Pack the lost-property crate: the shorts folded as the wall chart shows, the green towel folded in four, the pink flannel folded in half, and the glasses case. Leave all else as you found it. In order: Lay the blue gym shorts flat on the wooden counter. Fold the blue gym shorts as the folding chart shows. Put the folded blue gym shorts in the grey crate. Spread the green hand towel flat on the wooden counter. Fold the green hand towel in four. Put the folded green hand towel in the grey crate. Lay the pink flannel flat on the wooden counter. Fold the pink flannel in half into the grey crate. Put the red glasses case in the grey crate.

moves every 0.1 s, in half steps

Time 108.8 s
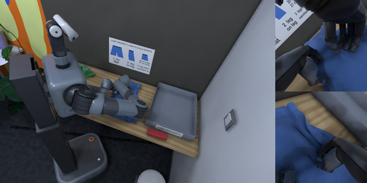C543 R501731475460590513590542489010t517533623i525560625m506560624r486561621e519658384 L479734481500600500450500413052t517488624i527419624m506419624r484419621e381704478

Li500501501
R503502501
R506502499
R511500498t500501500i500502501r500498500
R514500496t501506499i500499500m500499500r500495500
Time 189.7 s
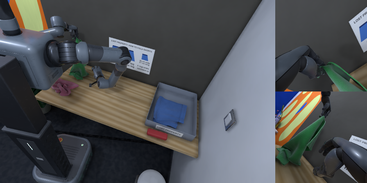C543 R429704511466568565478427565048t517515624i527579625m506580625r484580621e490615446 L389647548508597524471525408000t516463624i524448625m506448625r487452621e298638486

R488484488500522523500t500503500i500495500m500495500r500495500
R489484490500524523500t500503500m500495500
R488486491500524523500i500498500m500499500r500497500
R486488492500522523500t501519496i499490498m500495499
R485488495500522523500t500501500i500499500m500499500
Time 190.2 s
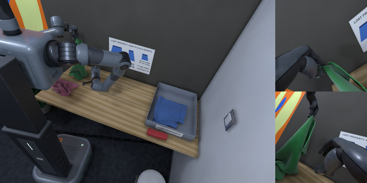C543 R426700509466561572508426567035t517522623i526573624m506576624r485575621e490621442 L389647548508597524471525408000t516463624i524448625m506448625r487452621e298638486

R486488496500524523500
R485490497498524524500
R485492497501522525500i500502500
R483492499501522525500
R484494500500524523500e487540482
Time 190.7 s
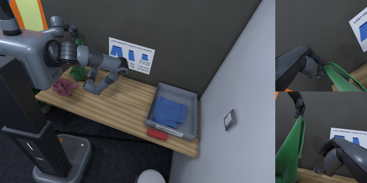C543 R423697509469555578536431563039t517519624i526574625m506575624r485575621e488629439 L389647548508597524471525408000t516463624i524448625m506448625r487452621e298638486

R485496502500524523500e486546473
R487498501500524523500e484550470
R485498502498522524500e482550469
R482500506498522524500e476550468
R483500507500524523500e470552469
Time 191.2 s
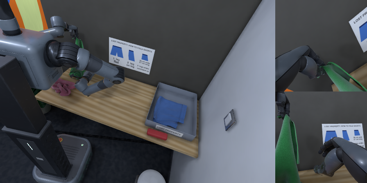C543 R418696510475549583565445552039t517519624i526575624m506575624r485575621e483642431 L389647548508597524471525408000t516463624i524448625m506448625r487452621e298638485

R483500510500524523500e465552472
R484500512500522523500e463552473
R483500515501522525500e457550474
R481500516501524525500e452548477
R481500518500524523500e446546479
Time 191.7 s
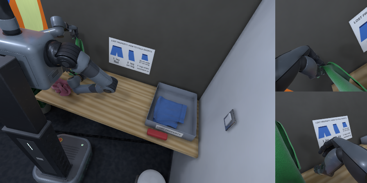C543 R414696514483544588586462535039t517519624i526575624m506575624r485575621e472655424 L389647548508597524471525408000t516463624i524448625m506448625r487452621e298638485

R481500518498522524500e443546478
R480500521498522524500e438544481
R479500524500524523500e431540485
R480500526500524523500e425536486
R480500526500522523500e422532486
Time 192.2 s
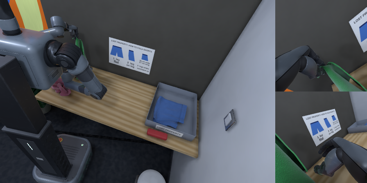C543 R409696520493542590597483515039t517519624i526575624m506575624r485575621e455667420 L389647548508597524471525408000t516463624i524448625m506448625r487452621e298638485

R482502525499520522500e424526489
R484502521500518519500e430520492
R489500516499514514500e443512494
R491500512499510510500e460508496
Re478504499
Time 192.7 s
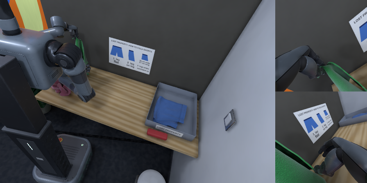C543 R405696525499543590600498501039t517519624i526575624m506575624r485575621e438671418 L389647548508597524471525408000t516463624i524448625m506448625r487452621e298638485

hold
hold
hold
R500498500
R499500503
R500502504
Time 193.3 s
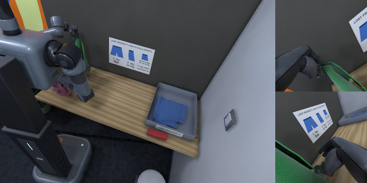C543 R405696526500543590600500500039t517519624i526575624m506575624r485575621e437672418 L389647548508597524471525408000t516463624i524448625m506448625r487452621e298638485

R500504507
R500504512e487500501
R500506516e481502500
R500508519e479502501
R498508520e479500503
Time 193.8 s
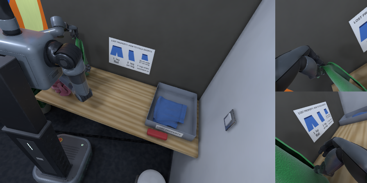C543 R405698530500543590600500500039t517519624i526575624m506575624r485575621e434672418 L389647548508597524471525408000t516463624i524448625m506448625r487452621e298638485

R500508519e479500503
R500508519e478500502
R500510519501500502500e476500503
R500508519e476500503
R500508516e477500500
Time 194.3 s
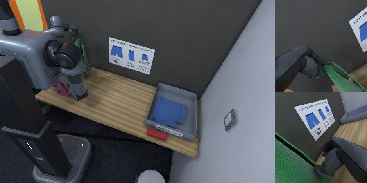C543 R405700535500542591600500500039t517519624i526575624m506575624r485575621e427672420 L389647548508597524471525408000t516463624i524448625m506448625r487452621e298638485

R500506512e479500501
R498504508e484498500
R500502504e491498501
Re497500499
hold
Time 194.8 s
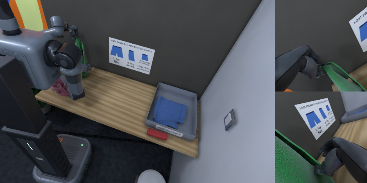C543 R405701537500542591600500500039t517519624i526575624m506575624r485575621e424672420 L389647548508597524471525408000t516463624i524448625m506448625r487452621e298638485

hold
hold
R500500500
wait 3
R499500503
R499500505
R499500505
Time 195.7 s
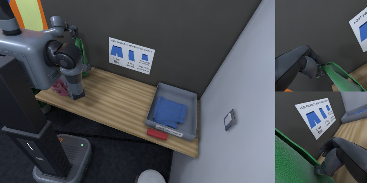C543 R405701538500542591600500500039t517519624i526575624m506575624r485575621e423672420 L389647548508597524471525408000t516463624i524448625m506448625r487452621e298638485

R500500504
R500500504
R499500505
R499500505e491498501
R500498504
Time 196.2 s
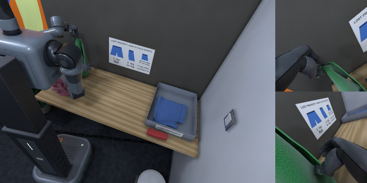C543 R404701540500542591600500500039t517519624i526575624m506575624r485575621e422671421 L389647548508597524471525408000t516463624i524448625m506448625r487452621e298638485

R499498503
hold
hold
hold
hold
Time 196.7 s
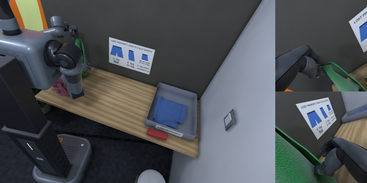C543 R404701540500542591600500500039t517519624i526575624m506575624r485575621e422671421 L389647548508597524471525408000t516463624i524448625m506448625r487452621e298638485

hold
hold
R497500499t500503500i500498500m500498500r500498500
Rt500505500i500496500m500495500r500495500
R497500499t500505500i500496500r500495500
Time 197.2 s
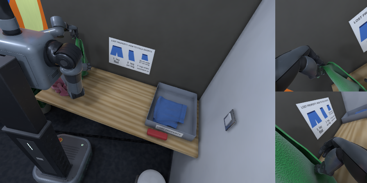C543 R404701540500542591600500500033t517522624i526572624m506572624r485572621e422671421 L389647548508597524471525408000t516463624i524448625m506448625r487452621e298638485

R496500500t500505500i500496500m500495500r500495500
R496500500t500504500i500496500m500495500r500495500
R496500500t500504500i500496500m500495500r500495500e492500498
Rt500504500i500496500m500495500r500495500e491500496
R497500499t500504500i500496500m500495500r500495500
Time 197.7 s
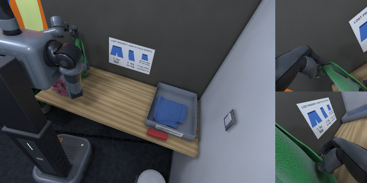C543 R403701540500542591600500500020t517529624i525566625m506564625r486564621e420671421 L389647548508597524471525408000t516463624i524448625m506448625r487452621e298638485

R497500499t500504500i500496500m500495500r500495500
R497500499t499504500i500496500m500495500r500495500
R497500499t499505500i500496500m500495500r500495500
Rt500505500i500495500m500495500r500495500
Rt500505500i500495500m500495500r500494500
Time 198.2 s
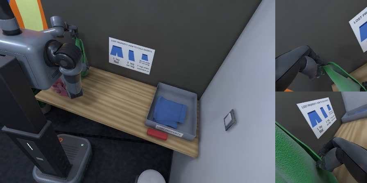C543 R402701540500542591600500500006t517535624i525559625m506556625r487556621e420671421 L389647548508597524471525408000t516463624i524448625m506448625r487452621e298638485

Rt500505500i500495500m500495500r500494500
Rt500505500i500495500m500495500r501494500
Rt500506500i500495500m500494500r501494500
Rt500507499i499494499m500494499
Rt501503499i499493499
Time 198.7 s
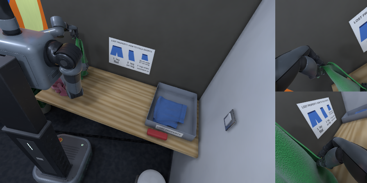C543 R402701540500542591600500500000t516537625i524554625m506552626r487548621e420671421 L389647548508597524471525408000t516463624i524448625m506448625r487452621e298638485

Rm500497498
Rt502515495i499494497m500494497
Rt504531488i499487493m500491495
Rt506543479i498480489m500487493
Rt507544476i498478488m500486492
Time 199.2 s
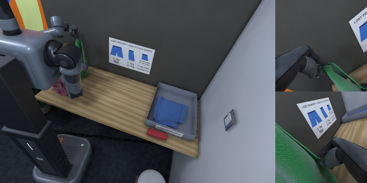C543 R402701540500542591600500500000t515540624i524552625m506551626r487547621e420671421 L389647548508597524471525408000t516463624i524448625m506448625r487452621e298638485

hold
Rt508541477
hold
Rm500485492
hold
hold
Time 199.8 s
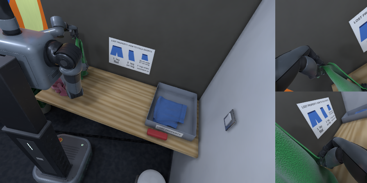C543 R402701540500542591600500500000t515541624i524552624m506552626r487547621e420671421 L389647548508597524471525408000t516463624i524448625m506448625r487452621e298638485

hold
hold
hold
hold
hold
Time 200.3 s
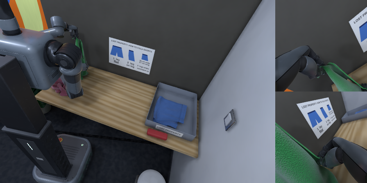C543 R402701540500542591600500500000t515541624i524552624m506552626r487547621e420671421 L389647548508597524471525408000t516463624i524448625m506448625r487452621e298638485

hold
hold
hold
R506494499498498497500
R511490496497494495500 L499498498
R519486493493492492500e535504489 L501496497
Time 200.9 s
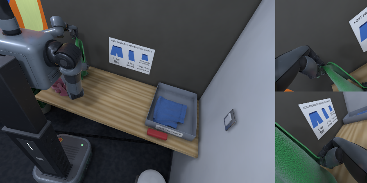C543 R403700540499543590600498502000t515541624i524552624m506552626r487547621e421671420 L389647548508597524471525408000t516463624i524448625m506448625r487452621e298638485

R526480489489490490500e543506486 L501496497
R531474489488486488500 L502494496
R534472487487484487500 L500494496
R534470487486484485500 L500494496500502500500
R531468486486484485500e521500469 L500494496
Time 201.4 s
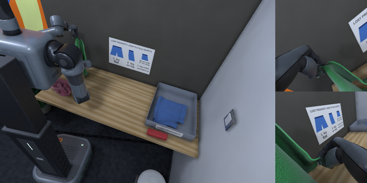C543 R411694536493554584598488516000t515541624i524552624m506552626r487547621e432672414 L389646547508597524470525408000t516463624i524448625m506448625r487452621e298638486

R530468487487486487500e518500471 L500494496
R531468489489486486500e523498477 L498496497
R530468492488484484500e529498483 L498496497
R529468490486484485500e531498486 L498496497
R529468490486484485500 L500496496
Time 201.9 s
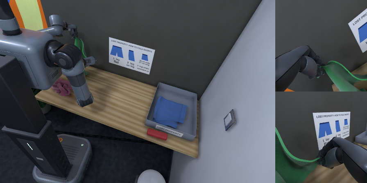C543 R420685533490565575591477533000t515541624i524552624m506552626r487547621e438672408 L388645546508597524470525408000t516463624i524448625m506448625r487452621e297637486

R527468491486484485500 L500494496
R524466490486484485500 L500494496
R524466490487486487500 L498496497
R525466492487486487500 L497496495
R525464492486484485500 Le494494501
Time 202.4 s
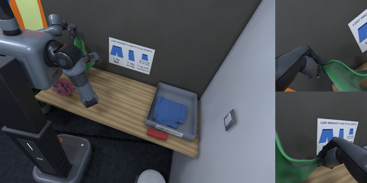C543 R426677530489575566583470547000t515541624i524552624m506552626r487547621e446671407 L388643545508597524470525408000t516463624i524448625m506448625r487452621e297637486

R523464491486484485500 L500496496
R521464492486484485500 L500496496
R519464493486484485500 L500496496
R518462494486484485500e538486517 L498496497
R518462494486484485500e538484522 L498494497
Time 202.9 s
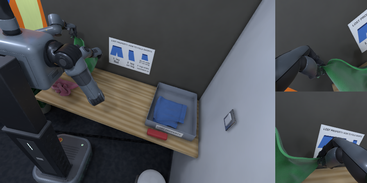C543 R433666528492584553568466565000t515541624i524552624m506552626r487547621e455667409 L388642544508597524470525408000t516463624i524448625m506448625r487452621e296636486

R516460495485484486500e533484525
R512460497486484488500e530484527 L498496497
R511460498487484487500 L498496497
R511458498486484485500 L498494497
R511458498486484485500 L501494497
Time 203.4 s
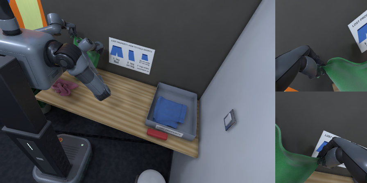C543 R436657526496591542555467577000t514541624i524552624m506552626r487547621e464663416 L387641543508597524470525408000t516463624i524448625m506448625r487452621e296636486

R511456498486484485500 L501496497
R508456498486484485500 L499496498
R506456499487486487500 L499494498
R506456499487486487500 L499494498
R504458500487486487500 L499494498
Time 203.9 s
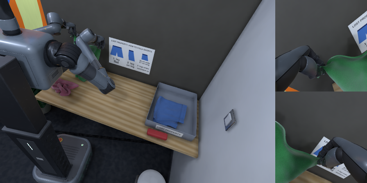C543 R439645526504595530537471588000t514541624i524552624m506552626r487547621e469658426 L387640543508597524470525408000t516463624i524448625m506448625r487452621e296636486

R503464501488486488500e518474534 L499496498
R503472501492490491500e515478526
R502480499494494494500 L499498498
R500490500
R500496500
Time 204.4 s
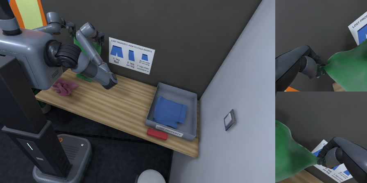C543 R439639526508597524530474592000t514541624i524552624m506552626r487547621e472653433 L387640542508597524470525408000t516463624i524448625m506448625r487452621e296636486

hold
hold
hold
hold
hold
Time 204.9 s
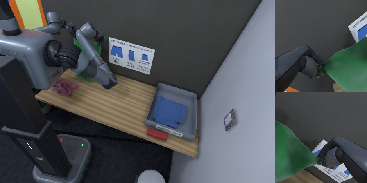C543 R439639526508597524530474592000t514541624i524552624m506552626r487547621e472653433 L387640542508597524470525408000t516463624i524448625m506448625r487452621e296636486

R500494500 L500496500
R500484500e502486499 L502484499e500486500
R499470498e501470497 L502470499e499470498
R499458498e501458497 L499458498e497458499
R499448498e499456503 L499450498e499454503
